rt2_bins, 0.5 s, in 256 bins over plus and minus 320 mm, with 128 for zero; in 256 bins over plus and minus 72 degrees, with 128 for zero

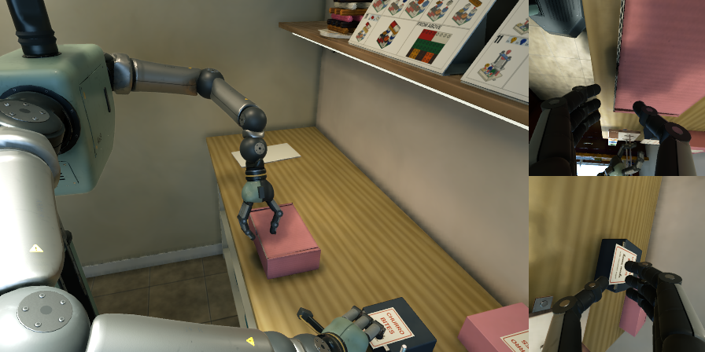R 638 -403 106, 68 45 -58, 49 31 81, 23, tips 0 -21 145, 23 20 147, 0 20 147, -23 20 147. L 495 -43 114, 2 -42 -91, 100 8 -1, 47, tips 0 33 145, 23 -32 147, 0 -31 147, -23 -32 147. Base. Camera 362 -781 730, 16 85 -50, 98 -19 0

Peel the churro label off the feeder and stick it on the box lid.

0 138 136 118 128 128 128 233 128 131 128 128 125 128 128 125 128 128 126 128 128 128 128 128 128 128 159 128 128 128 128 128 128 128 128 128 128 128 128 128 128 128
